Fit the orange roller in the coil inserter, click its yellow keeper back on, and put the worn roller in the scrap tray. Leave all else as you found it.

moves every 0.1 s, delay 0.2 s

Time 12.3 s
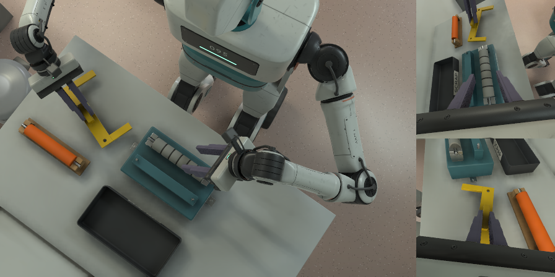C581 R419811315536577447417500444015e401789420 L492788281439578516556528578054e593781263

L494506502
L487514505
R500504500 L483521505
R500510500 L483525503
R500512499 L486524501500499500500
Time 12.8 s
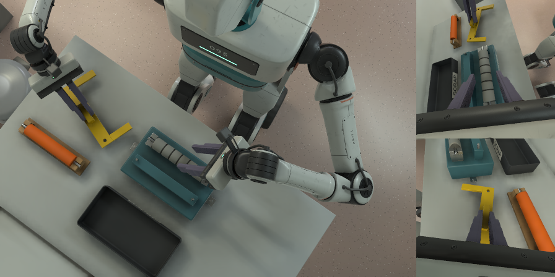C581 R419812315536577447417500444015e401789420 L488792283439578516556528578054e591782263

R499512499 L491520500
R499508500 L495512499
L499505499
hold
R501500500500500499525 L500500500500500500460
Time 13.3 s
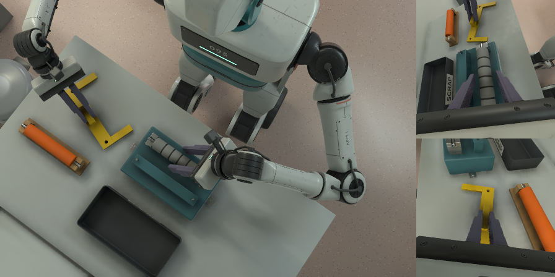C581 R419817315536576447417500444015e403792420 L483802283439578516556528578054e588788264

L500499500500500500460
L500499500500500500460
R500500500 L500500500
hold
L500500500500500500463
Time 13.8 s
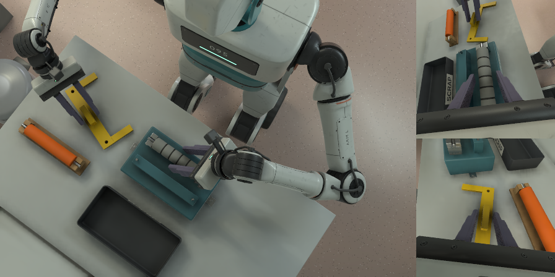C581 R419817315537576447417501444040e403792420 L483802283439578516556528578048e588788264

R500499500
R498490501 L500492500
R496478502 L501482500
R490469501499498502500 L503471497
R483464498497496505505 L507464493501499501500
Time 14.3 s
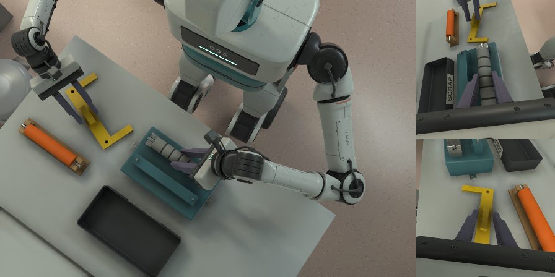C581 R419814315537576447417501444040e402791420 L483800283439578516556527578033e588787264

R476473493496493508500 L517471483502498501500
R472487487494490511509 L528484472502497502500
R470496483493489512500 L534493466502496503500
R470499483493489512503 L535496465502496502500
R470500484494490512500 L535498466502496502500
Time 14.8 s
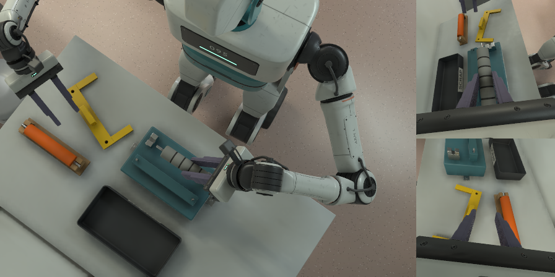C581 R407801311533577445426485434049e397782415 L492787273437576516552527581033e593781263

R472501485494491511500 L535498465502496502500
R478500488495492509500 L536498465502496501500
R484500492496494507500 L535498466502496501500
R492500496 L534498467501496502500
R497500499500500501503 L532498469501496502500
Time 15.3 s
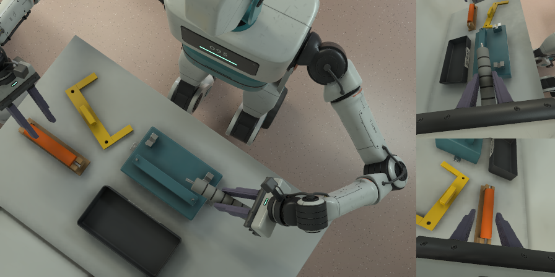C581 R392801303529577443444465425052e395784405 L512786254433573514545525586033e612780270

L525499475501496501500
L517499483501498500500
L509499491501499500500
hold
hold
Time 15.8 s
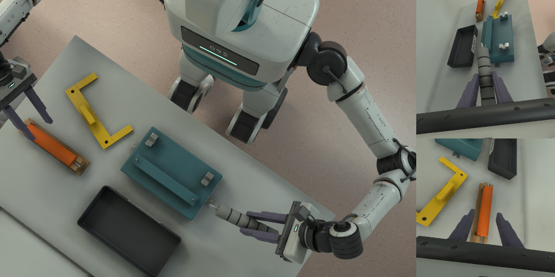C581 R391801303528577443446463424055e395784404 L526785240431571512540524589033e620778275

hold
hold
hold
R504507493499500501500
R508515486
R509522483
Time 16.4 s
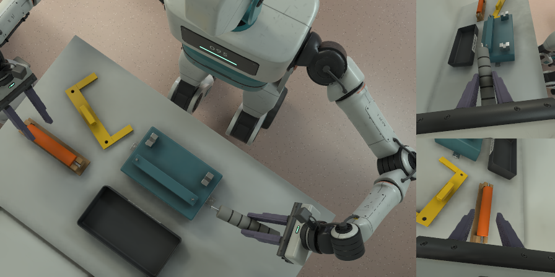C581 R391801302527577442446463425055e395784404 L526785240431571512539523589033e620777275

R507525483
R504523486
R501518490
R500510495
hold
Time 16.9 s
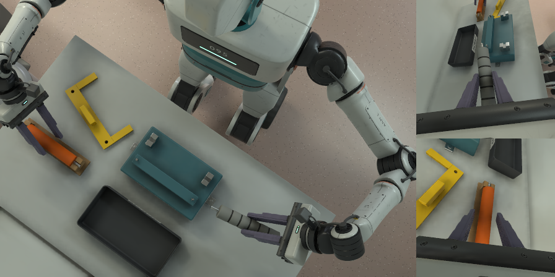C581 R395813294527577442446462425055e396790400 L526785240431571512539523589033e620777275

R499500500
R499500500500500500460
R500500500500500500460
R501500501500500500460
R500500501500500500460
R500500500500500500467
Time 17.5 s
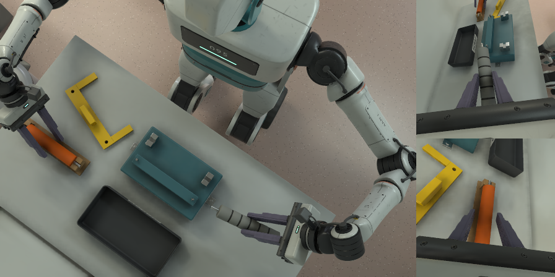C581 R394815293527577442446462425052e397791399 L526785240431571512539523589033e620777275

hold
R500498500
R500489500e499499495
R502476500e498496492
R508464499 L501499500
R514457498
